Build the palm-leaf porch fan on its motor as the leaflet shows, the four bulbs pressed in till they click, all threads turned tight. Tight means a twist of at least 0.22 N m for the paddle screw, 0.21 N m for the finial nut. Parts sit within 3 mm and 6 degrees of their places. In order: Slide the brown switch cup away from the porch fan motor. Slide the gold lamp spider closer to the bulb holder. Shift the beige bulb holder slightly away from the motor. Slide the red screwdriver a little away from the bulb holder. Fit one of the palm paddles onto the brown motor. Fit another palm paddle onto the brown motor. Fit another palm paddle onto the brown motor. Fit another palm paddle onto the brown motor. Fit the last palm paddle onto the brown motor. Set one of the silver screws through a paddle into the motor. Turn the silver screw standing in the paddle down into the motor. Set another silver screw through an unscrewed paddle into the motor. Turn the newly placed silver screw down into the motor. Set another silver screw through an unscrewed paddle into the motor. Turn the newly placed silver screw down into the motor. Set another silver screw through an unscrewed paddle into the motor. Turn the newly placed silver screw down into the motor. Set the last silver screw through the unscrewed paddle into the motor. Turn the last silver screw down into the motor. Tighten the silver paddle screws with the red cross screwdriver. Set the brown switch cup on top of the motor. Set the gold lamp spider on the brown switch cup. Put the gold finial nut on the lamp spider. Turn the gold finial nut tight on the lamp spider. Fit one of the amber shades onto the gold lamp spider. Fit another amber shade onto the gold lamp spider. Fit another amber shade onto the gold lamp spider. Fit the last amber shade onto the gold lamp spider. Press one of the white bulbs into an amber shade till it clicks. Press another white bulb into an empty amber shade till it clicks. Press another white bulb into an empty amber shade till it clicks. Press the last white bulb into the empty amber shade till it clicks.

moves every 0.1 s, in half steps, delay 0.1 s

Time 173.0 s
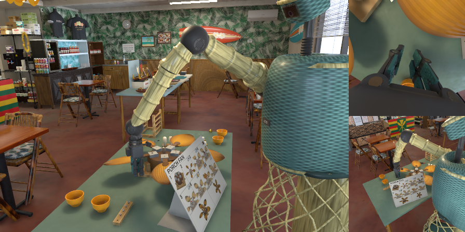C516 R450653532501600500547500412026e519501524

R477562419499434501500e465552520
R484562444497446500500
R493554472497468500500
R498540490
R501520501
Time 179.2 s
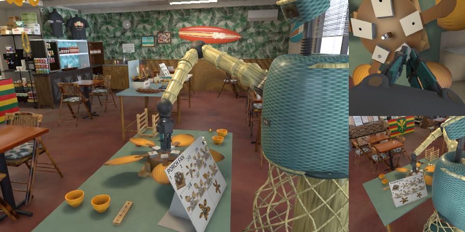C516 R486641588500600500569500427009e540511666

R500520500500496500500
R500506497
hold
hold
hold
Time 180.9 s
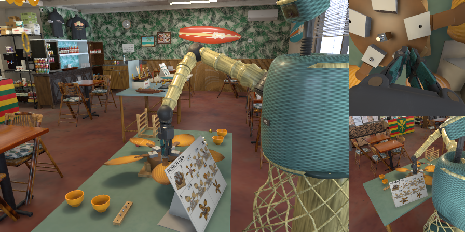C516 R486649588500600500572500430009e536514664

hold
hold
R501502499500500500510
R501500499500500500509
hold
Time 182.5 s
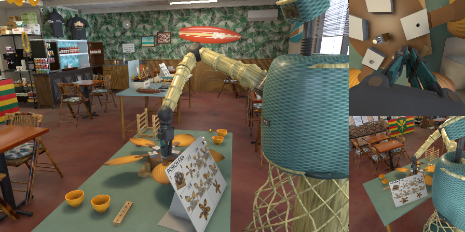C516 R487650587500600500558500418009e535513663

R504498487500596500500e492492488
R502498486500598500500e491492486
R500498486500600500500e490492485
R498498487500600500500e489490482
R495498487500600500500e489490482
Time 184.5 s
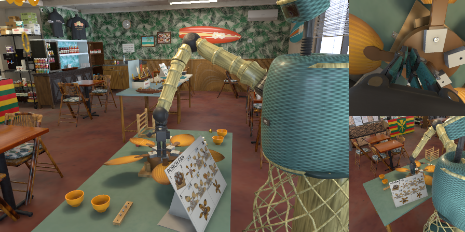C516 R480650586500600500518500598009e527496640

R509498511500608500500e496464455
R513498509500610497500e492464446
R513498507499612499500e492460435
R516498504500612500500e490460425
R516498501500616497500e492464421
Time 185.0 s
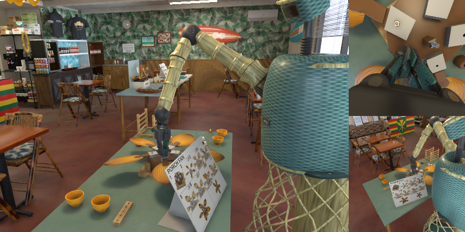C516 R482650589499600500594501535009e525485623

R517498499499616499500e491468415
R515498495500616500500e491472415
R514498494500616500500e492480424
R512498492500602500500e493484422
R508498494500578500500e495488427
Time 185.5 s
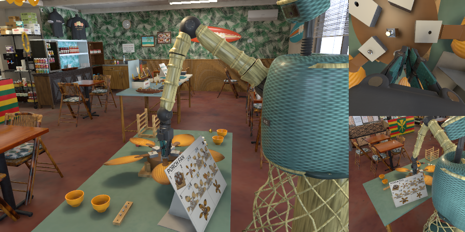C516 R486650588500600500575501434009e522478600

R504498496500546500500e495492449
R501498499500520500500
R501498501
hold
R500498500500500500513
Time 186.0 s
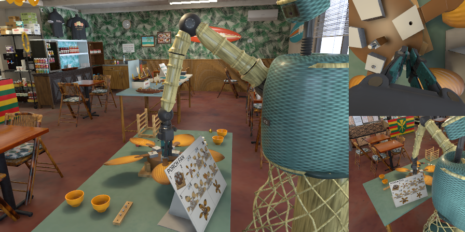C516 R487650587500600500553500415009e521478594

hold
R500498503
hold
R500502497
R499500499500484500500
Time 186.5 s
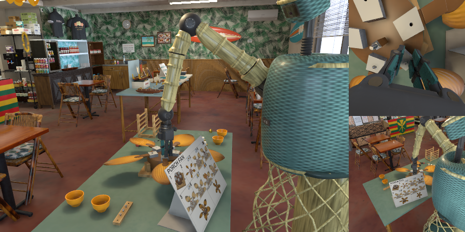C516 R487650587500600500553500415022e522477594

R497500503500460500500e500502494
R495500506500432500500
R490500505500406500500
R487500505500390500500
R487500505500386500500e505514571
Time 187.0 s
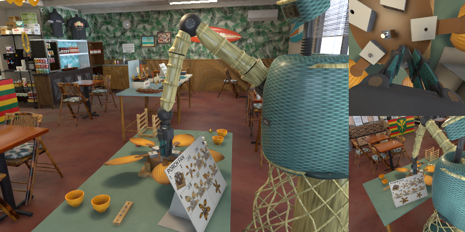C516 R485650588500600500591500459022e522479601

R486500500499386501500e507520583
R484500496499386501500e507526586
R487500493500386500500e509532585
R490502490500386500500e508536582
R491500489500386500500e508540579
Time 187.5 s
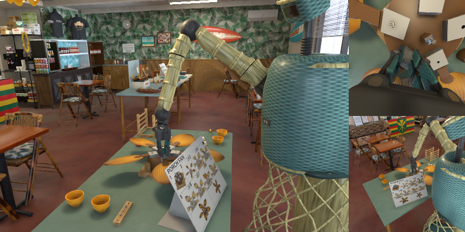C516 R481650588500600500578500562022e524486623

R492502488500386500500
R495500487499386501500
R498500485497386500500e508540559
R502500483499388499500e508540554
R505502486500388500500e504536542
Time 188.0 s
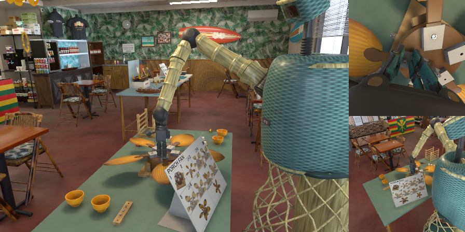C516 R480650584501600500482500598022e526496640

R507500487499392501500e505530535
R509500487499390501500e505526530
R512500490500390500500e507524528
R514500494500392500500e507524528
R514500497499394501500e508520527
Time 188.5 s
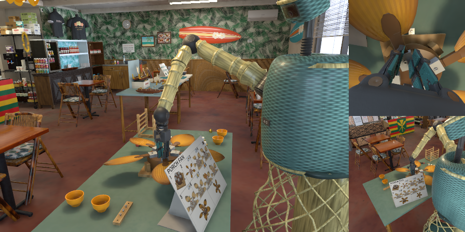C516 R482650582501600500406500534022e528503648

R514500500499394501500e509518525
R514500500500396500500e509518522
R513500504500396500500e511516524
R512500505500396500500e511514524
R509500508500398500500e511514524
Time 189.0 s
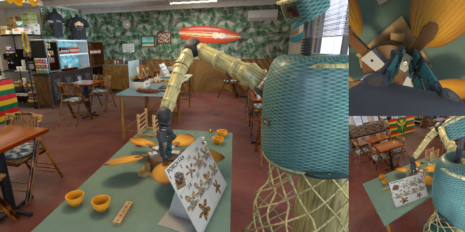C516 R486650582500600501420500440022e531507654

R507500510500400500500e512512522
R506500511500400500500e512512519
R503500511500400500500e512512519
R502500510500408500500e511510518
R500500508500424500500e508508512
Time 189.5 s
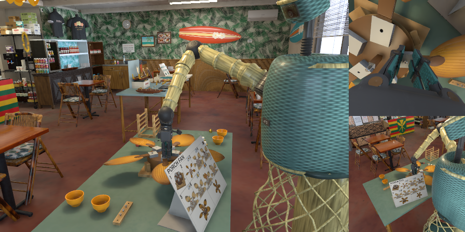C516 R487650585500600500502500400022e534511660

R499500507500446500500
R497500503500474500500
R499500499500492500478
hold
hold
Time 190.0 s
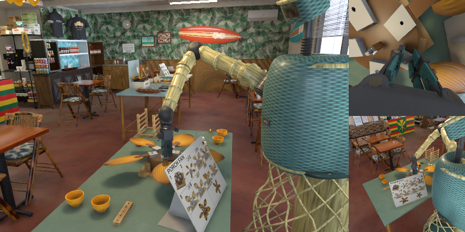C516 R487650586500600500535500406010e534511661

hold
R501500499500510500500
R501500496500530500500
R503500491500554500500e496496493
R501500490500578500500e493496490
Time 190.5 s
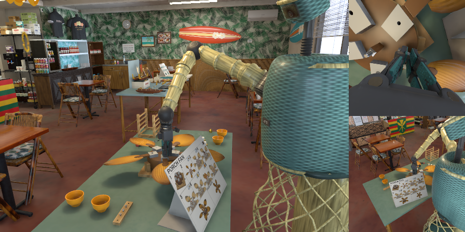C516 R487650586500600500519500402009e534510660

R498500487500592500500e490492485
R497500486500598500500e488490481
R495500487500602500500e489490482
R491498489500604500500e489488479
R491498492500604500500e489490479
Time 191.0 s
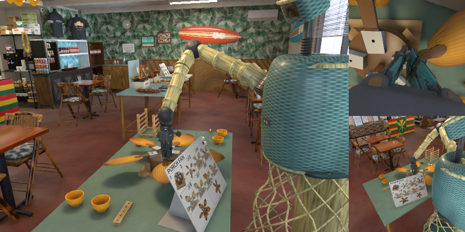C516 R486650583500600500435500424009e531508655

R490500493500602500500e489488479
R488500495501602499500e488484475
R487500499501606499500e489486476
R487500502500608500500e492482476
R489500503500608500500e493480475
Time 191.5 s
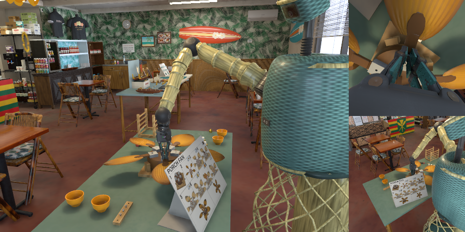C516 R483650581500600500401500512009e528504649

R489500506501608499500e493480475
R492500509501610499500e493476472
R493498510501610499500e495474470
R496500513501608499500e495472468
R499498513501608499500e495470465
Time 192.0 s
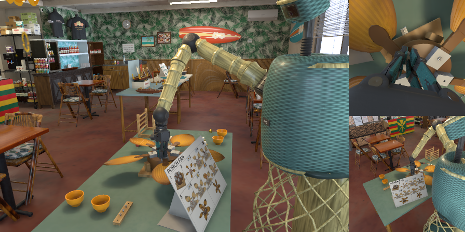C516 R480650584500600500460500591009e526497641

R502498513501610499500e494466459
R505498513500610500500e496464452
R508498512499608499500
R509498511499608499500
R513500509500608497500e491464431
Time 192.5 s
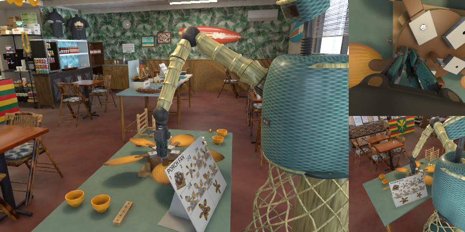C516 R480650587499600499557501582009e525487626

R513498507500610497500e492468430
R514498505500610500500e493472428
R514498502500608500500
R514498500499610499500
R514498497500610500500
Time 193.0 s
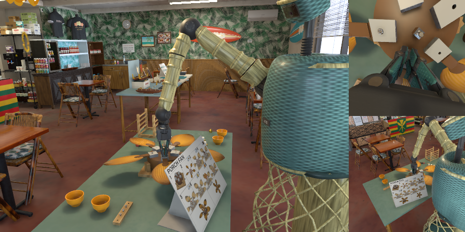C516 R484650589500600500600500493009e522480605

R514500494500610500500e496486436
R512500492500606500500e498490446
R508498494500590500500e497492445
R505498494500566500500e497494448
R503498497500538500500
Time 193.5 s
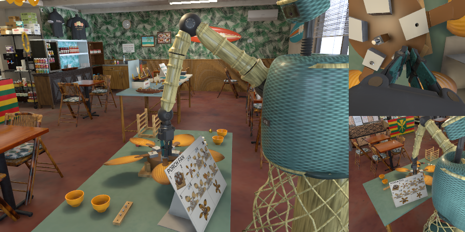C516 R487650587500600500554500416009e521477589

R501498501500514500500
hold
R500498503
R500498503501500501512
hold
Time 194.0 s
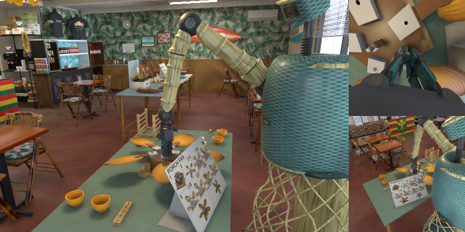C516 R487650586500600500544500410009e521477587

hold
hold
R500500497500498500500
R499500499500480500500
R497500503500456500500e499502510
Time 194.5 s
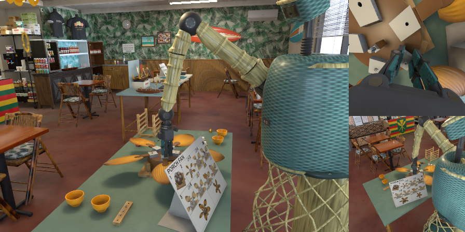C516 R487650587499600500545501411021e521477588

R495500506500428500500
R490500507500404500500
R489500506500394500500
R489500506500390500500e505512568
R487500502500390500500
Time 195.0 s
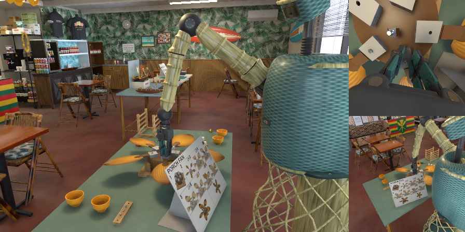C516 R485650588499600500596501471021e522478599

R486500500500390500500
R486500495500390500500
R488502492500390500500e507528580
R490500490500392500500
R491500489499392499500
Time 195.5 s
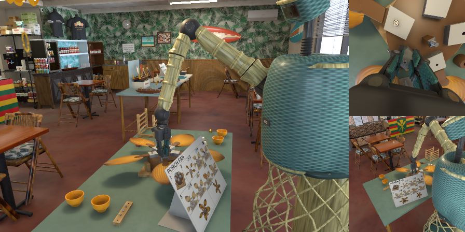C516 R481650588500600500572500569021e524485620

R494502486497390500500e507538575
R497502486499390501500e507538569
R500502486499392501500e506538558
R504500484500388500500e508538554
R507500484500390500500e507534548
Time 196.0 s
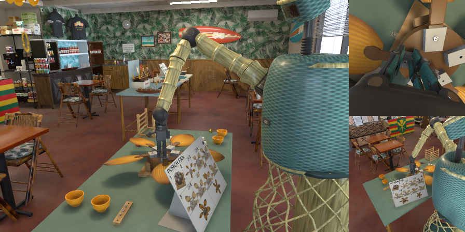C516 R480650584500600500477500597021e526495637

R508502486500390500500e506532541
R510500490499390501500
R512500492497390500500e508524532
R514500494499390499500e508524532
R514500497500390500500e510524534
